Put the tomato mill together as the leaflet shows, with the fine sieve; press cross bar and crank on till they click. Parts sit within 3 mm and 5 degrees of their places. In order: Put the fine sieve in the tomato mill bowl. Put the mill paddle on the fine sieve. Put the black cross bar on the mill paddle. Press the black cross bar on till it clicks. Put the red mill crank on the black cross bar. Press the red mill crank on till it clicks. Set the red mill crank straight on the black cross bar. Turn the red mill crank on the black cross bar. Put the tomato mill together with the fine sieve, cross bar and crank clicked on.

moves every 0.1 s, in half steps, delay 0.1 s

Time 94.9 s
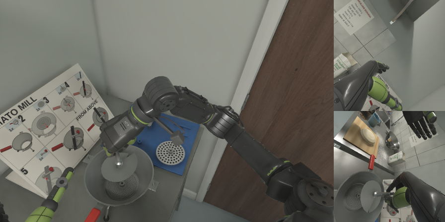C543 R473622335477594526424499435001t516535624i516557625m507545563r490542556l478542551e554621368 L450580292487489598598510515096t515512623i521394624m504394625r487393622l472396602e459647207

hold
hold
hold
hold
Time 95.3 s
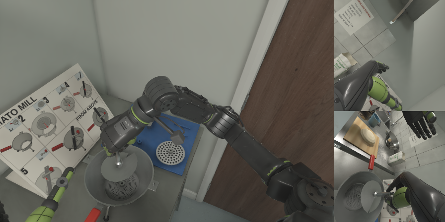C543 R473622335477594525424499435001t516535624i516557625m507545563r490542556l478542551e554621368 L450580292487489598598510515096t515512623i521394624m504394625r487393622l472396602e459647207

hold
R503516499499498502500
R503538499
R502552501502498501500
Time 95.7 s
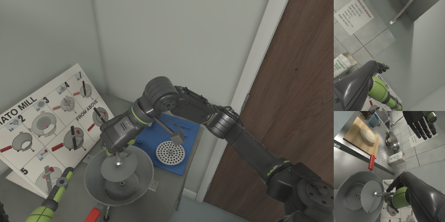C543 R473625335476594525424498435001t516535624i516557625m507545563r490542556l478542551e555624369 L450580292487489598598510515096t515512623i521394624m504394625r487393622l472396602e459647206

R502556501502498501500
R503558499
R503556499
R501546498
